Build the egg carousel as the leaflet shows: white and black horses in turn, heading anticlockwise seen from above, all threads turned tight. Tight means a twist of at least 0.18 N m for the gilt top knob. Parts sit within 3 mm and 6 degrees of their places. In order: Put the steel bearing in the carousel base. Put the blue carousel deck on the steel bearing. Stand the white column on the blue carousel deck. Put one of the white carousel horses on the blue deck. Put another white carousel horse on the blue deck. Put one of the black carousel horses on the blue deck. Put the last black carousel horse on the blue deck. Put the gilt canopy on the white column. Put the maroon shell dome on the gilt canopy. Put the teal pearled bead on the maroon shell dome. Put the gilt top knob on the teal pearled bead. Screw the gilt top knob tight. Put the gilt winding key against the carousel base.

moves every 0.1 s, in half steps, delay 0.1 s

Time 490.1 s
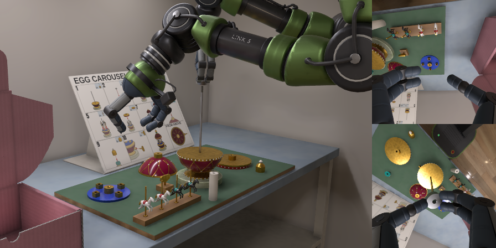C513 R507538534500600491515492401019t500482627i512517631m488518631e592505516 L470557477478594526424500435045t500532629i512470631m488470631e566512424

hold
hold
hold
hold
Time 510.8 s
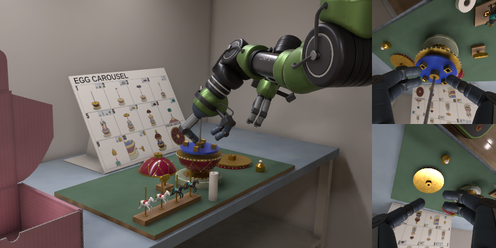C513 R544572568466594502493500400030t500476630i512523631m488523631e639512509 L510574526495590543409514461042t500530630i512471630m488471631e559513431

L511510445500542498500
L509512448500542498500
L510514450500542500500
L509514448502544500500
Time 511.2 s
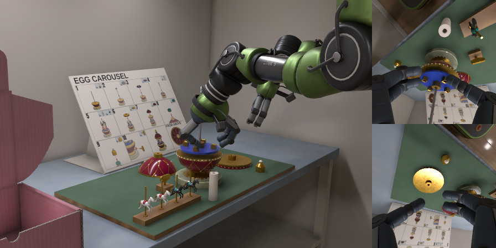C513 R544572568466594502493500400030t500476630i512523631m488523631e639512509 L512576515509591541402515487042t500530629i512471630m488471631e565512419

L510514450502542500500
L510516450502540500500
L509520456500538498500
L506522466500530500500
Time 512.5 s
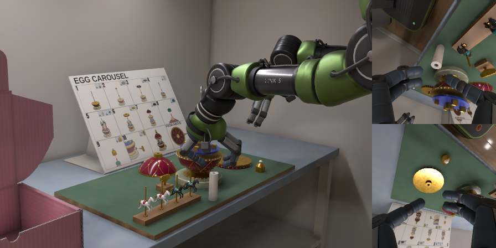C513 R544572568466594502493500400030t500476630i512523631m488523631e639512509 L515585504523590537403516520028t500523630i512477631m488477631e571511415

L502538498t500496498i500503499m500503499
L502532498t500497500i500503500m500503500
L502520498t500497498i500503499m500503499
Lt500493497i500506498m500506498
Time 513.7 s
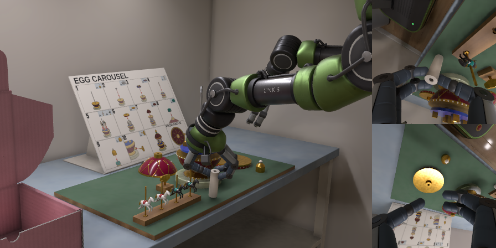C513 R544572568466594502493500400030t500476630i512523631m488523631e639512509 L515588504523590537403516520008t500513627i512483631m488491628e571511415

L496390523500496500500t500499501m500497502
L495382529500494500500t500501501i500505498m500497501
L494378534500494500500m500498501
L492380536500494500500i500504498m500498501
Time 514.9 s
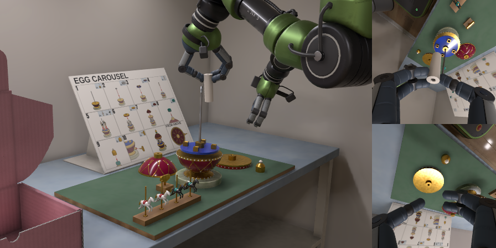C513 R544572568466594503493500400030t500476630i512523631m488523631e639512509 L509531525519590539402516511013t500515630i512484630m488487630e556512436

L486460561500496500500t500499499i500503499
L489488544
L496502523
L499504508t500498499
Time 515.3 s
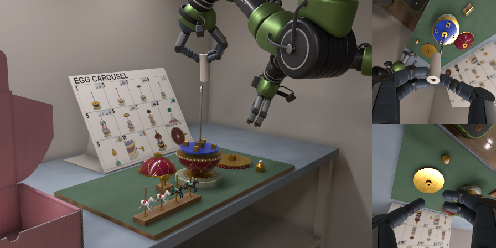C513 R544572568466594502493500400030t500476630i512523631m488523631e639512509 L507525536518590539402516509013t500516630i512484631m488487630e551511445

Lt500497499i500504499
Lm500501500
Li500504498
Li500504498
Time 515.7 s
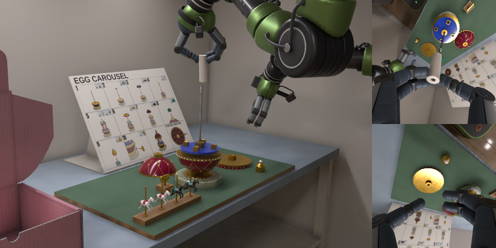C513 R544572568466594502493500400030t500476630i512523631m488523631e639512509 L507525536518590539402516509013t500515629i512484631m488487630e551511445

L500502500498500502500t500499499i500503498m500499500
L500504500495500505500i500503499
L500508500493500509500
L502508500491500510500
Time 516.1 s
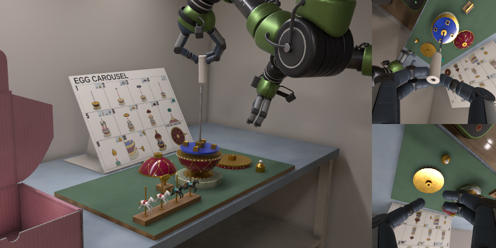C513 R544572568466594502493500400030t500476630i512523631m488523631e639512509 L506526536517591538401515508013t500516629i512484631m488487630e551510446

L502510498493500509500t500497499i500504498m500501500
L502512498
L502516498
L502518498
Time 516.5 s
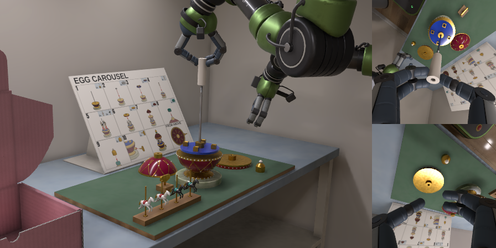C513 R544572568466594502493500400030t500476630i512523631m488523631e639512509 L506528536513593534401510508013t500515629i512484631m488487630e552511445

L502524498t500498499
L502534498i500503499m500499500
L500550498t500499500
L502568498
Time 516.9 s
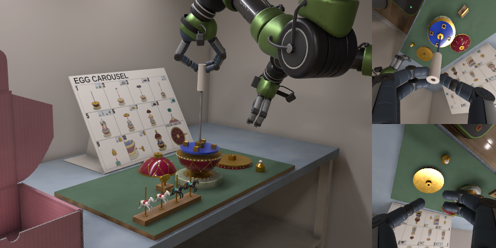C513 R544572568466594502493500400030t500476630i512523631m488523631e639512509 L506532536512593534401510508012t500515629i512484631m488487630e552511444

L502582498
L502588498
L502590498i500502499m500499500
L500590498t500499499
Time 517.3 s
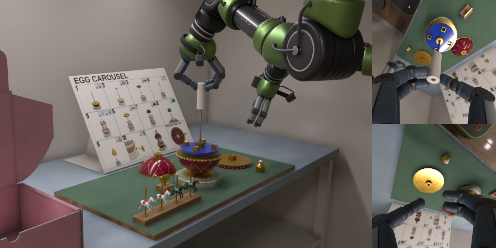C513 R544572568466594502493500400030t500476630i512523631m488523631e639512509 L506545536513593534401510508013t500516630i512484631m488486630e554512441

L502584498
L502576498i500503499
L502562498t500497499i500504499m500501500
L502544498t500496498i500505498m500502499
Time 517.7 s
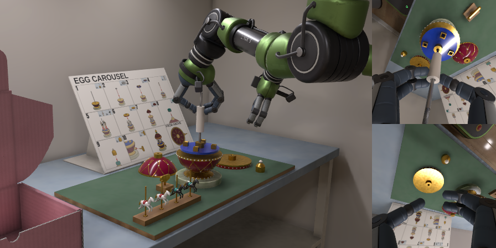C513 R544572568466594502493500400030t500476630i512523631m488523631e639512509 L506561536513593534401510508014t500516630i512484631m488486630e555512438

L502524498
L502510498
Lt500498499i500504498
Lm500500501
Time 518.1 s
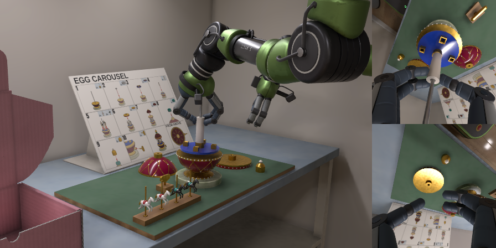C513 R544572568466594502493500400030t500476630i512523631m488523631e639512509 L506566536512593534401510508012t500515629i512484631m488487629e555512438

Li500503499
hold
Lt500499500i500502499
L500500500i500501500
Lt500501500i500499500m500499500
Lt500502500i500498500m500498500
Lt500504500i500497500m500496500
Lt500505500i500496500m500495500
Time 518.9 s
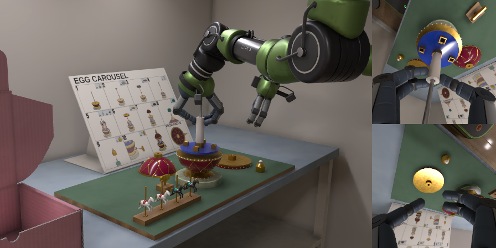C513 R544572568466594502493500400030t500476630i512523631m488523631e639512509 L506566536512593534401510508015t500517629i512482631m488486630e555512438

Lt500508500i500493500m500491500
L502498498t500506500i500495500
Li500497500
hold
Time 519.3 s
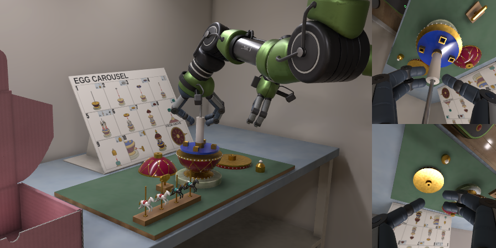C513 R544572568466594502493500400030t500476630i512523631m488523631e639512509 L506566536512593534401510508029t500524629i512477631m488479630e555512438

L502496498
L501488492
L501476482
L500468464
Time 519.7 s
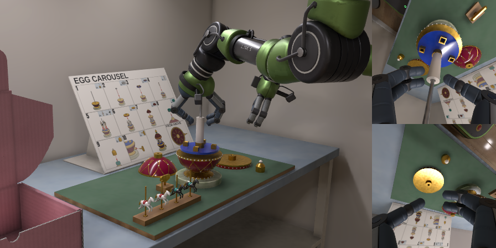C513 R544572568466594502493500400030t500476630i512523631m488523631e639512509 L506565536512593534401510508031t500525629i512476631m488476630e555512438

L498466450
L500472449
L499478460
L500488476
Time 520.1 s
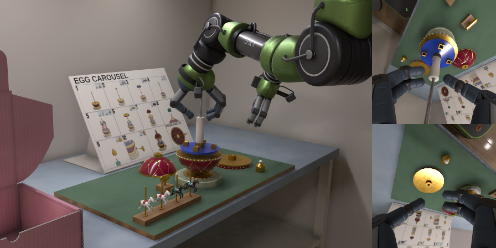C513 R544572568466594502493500400030t500476630i512523631m488523631e639512509 L506560528512593534401510508031t500525629i512476631m488476630e558513432

hold
hold
hold
hold
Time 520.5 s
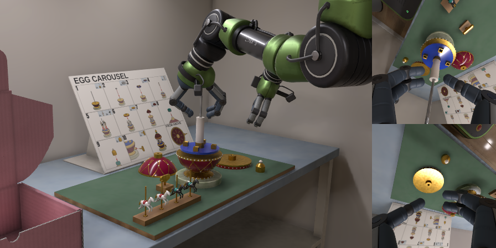C513 R544572568466594502493500400030t500476630i512523631m488523631e639512509 L506559526512593534401510508031t500525629i512476631m488476630e559513431

hold
Lt500495504i500505502m500505502
hold
Lt500495504i500504502m500504502
Lt500494504i500500503m500500503
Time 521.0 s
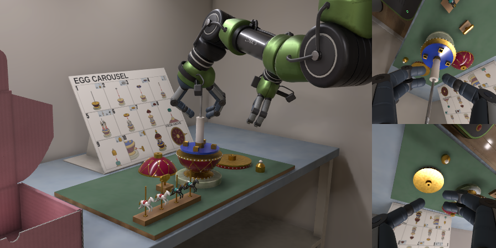C513 R544572568466594502493500400030t500476630i512523631m488523631e639512509 L506559526512593534401510508024t500521633i512479633m488480632e559513431

Lt500494504
Lt500494503i500498503m500498503
Lt500494503i500497503m500497503
Lt500494503i500497503m500497503
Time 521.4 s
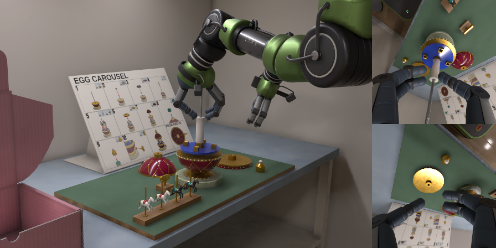C513 R544572568466594502493500400030t500476630i512523631m488523631e639512509 L506559527512593534401510508019t500515637i512478636m488479635e559513431

Lt500494503i500497503m500497503
Lt500494502i500497503m500497503
Lt500494502i500497503m500497503
Lt500492501i500496503m500497503
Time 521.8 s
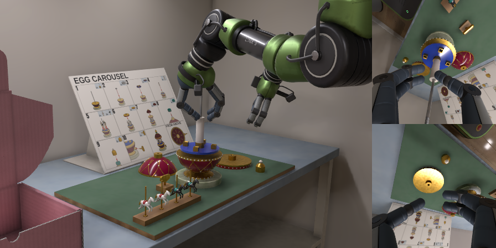C513 R544572568466594502493500400030t500476630i512523631m488523631e639512509 L506559527512593534401510508016t500508641i512474640m488475639e559513431

Lt500492499i500496502m500496502
Li500496503m500496503
L498502490500496498500i500496502m500496502
L490506477499492494500i500496502m500496502
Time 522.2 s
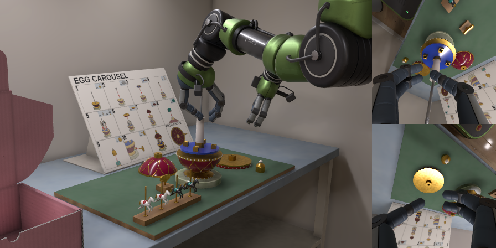C513 R544572568466594502493500400030t500476630i512523631m488523631e639512509 L506559526512593534401510508013t500499640i512469643m488470643e559513431

L479514457496484490500i500496502m500496502
L467520437494476487500i500496502m500496502
L458526420491470485500i500496502m500496502
L454530408491466481500m500497502
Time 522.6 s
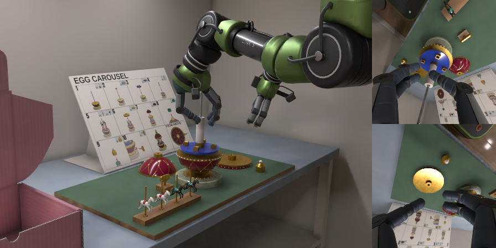C513 R544572568466594502493500400030t500476630i512523631m488523631e639512509 L502561519515593534401516497017t500499640i512464646m488465645e560513429

L451534405491464481500
L451534403491462481500
L451534403491462481500
L451532405490462479500
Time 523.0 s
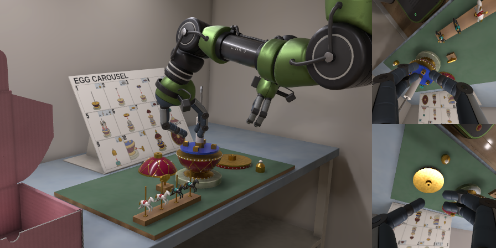C513 R544572568466594502493500400030t500476630i512523631m488523631e639512509 L493567503518593532407527476019t500499640i512462647m488463647e561513428

L449532405488462480500
L449532403488462480500
L449534403489462482500
L451534403491462481500
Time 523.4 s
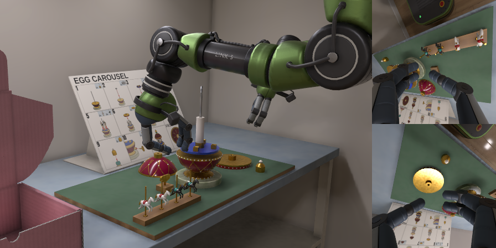C513 R544572568466594502493500400030t500476630i512523631m488523631e639512509 L484573486523592532419536454019t500499640i512462647m488463647e558513429

L452534407491464481500
L454534410491466481500
L461534425491472485500
L475534445492480489500
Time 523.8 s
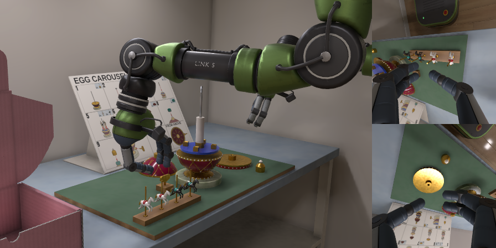C513 R544572568466594502493500400030t500476630i512523631m488523631e639512509 L476579471526591533435542436019t500499640i512462647m488463647e552512431

L487526470495488495500
L496516487
hold
hold
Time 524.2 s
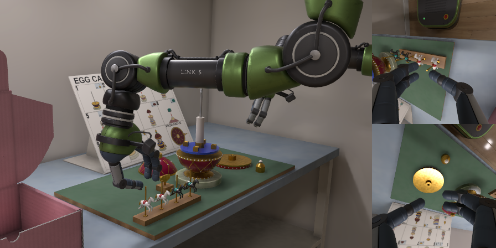C513 R544572568466594503493500400030t500476630i512523631m488523631e639512509 L473583465528590533442543431019t500499640i512462647m488463647e549512432

L502498500
hold
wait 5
L504514501
L505530503500498500500
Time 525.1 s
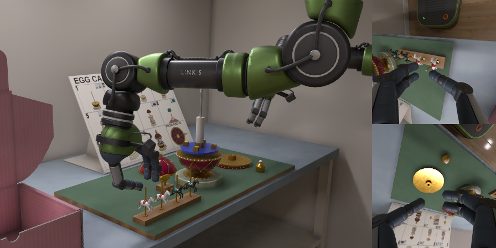C513 R544572568466594503493500400030t500476630i512523631m488523631e639512509 L473583465527591532441542431019t500499640i512462647m488463647e549512432

L505546503
L502554502
L502552500
L502544498
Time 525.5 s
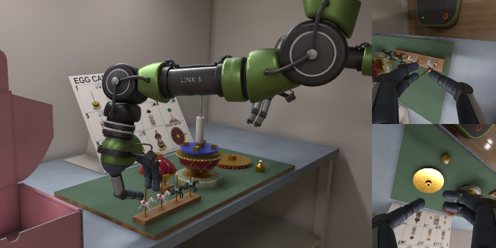C513 R544572568466594502493500400030t500476630i512523631m488523631e639512509 L474592466527591532442543430019t500499640i512462647m488463647e547512432

L502526498
L502512500
hold
L502500500
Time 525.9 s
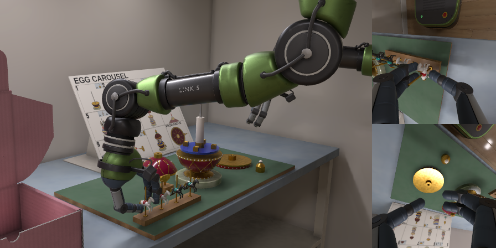C513 R544572568466594503493500400030t500476630i512523631m488523631e639512509 L474596466527591533442542430019t500499640i512462647m488463647e546511433

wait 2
Lt500492495i500509500m500510500
hold
Li500509500
Lt500496498i500506500
